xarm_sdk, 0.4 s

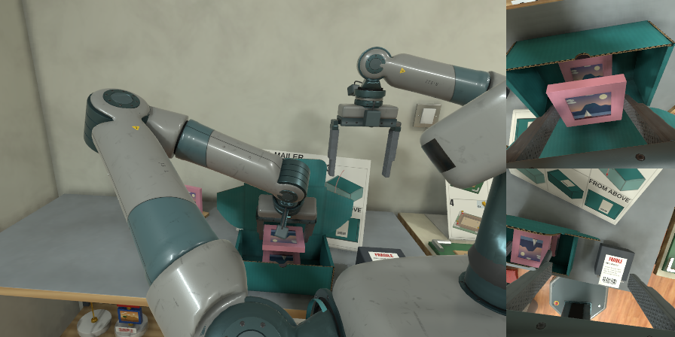R 555 -68 308, 0 0 -100, -7 -100 0, 128. L 550 115 129, 57 -9 -82, 15 99 0, 106. Base. Camera -173 260 561, 94 -8 -32, -7 -100 3
right.set_servo_cartesian([555.2, -68.3, 308.0, 179.9, 0.1, -3.9])
right.set_gripper_position(850)
left.set_servo_cartesian([550.2, 115.4, 128.9, 179.9, 35.0, 171.2])
left.set_gripper_position(705)
base.move(0.0, 0.0, 0.0)

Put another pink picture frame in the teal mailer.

right.set_servo_cartesian([555.2, -68.5, 308.0, 179.9, 0.1, -3.9])
left.set_servo_cartesian([563.8, 113.6, 81.9, 179.9, 35.0, 171.2])
left.set_gripper_position(604)
